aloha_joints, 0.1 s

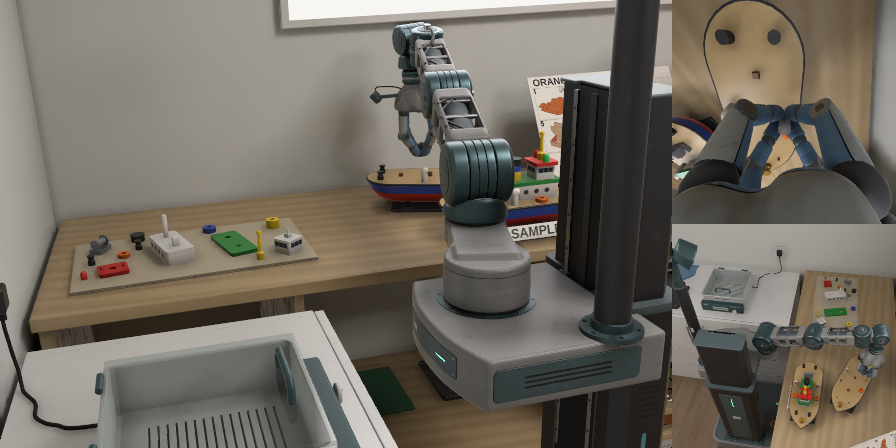R joints 108 -8 61 18 -17 103 74, -75 -662 133, -6 4 -100, -92 -39 4, 10, tips 0 -14 157, 14 0 157, 0 15 157, -15 0 157. Torso joints 577. Base. Camera 548 1013 557, -22 -92 -32, -97 25 -4
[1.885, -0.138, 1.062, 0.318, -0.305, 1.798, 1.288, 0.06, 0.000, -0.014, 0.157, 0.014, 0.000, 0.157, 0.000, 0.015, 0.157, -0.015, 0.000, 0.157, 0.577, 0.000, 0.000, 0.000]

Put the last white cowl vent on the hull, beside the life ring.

[1.816, -0.020, 1.119, 0.286, -0.401, 1.779, 1.352, 0.00, 0.000, -0.006, 0.154, 0.002, 0.001, 0.150, 0.000, 0.003, 0.151, -0.005, 0.001, 0.152, 0.577, 0.000, 0.000, 0.000]
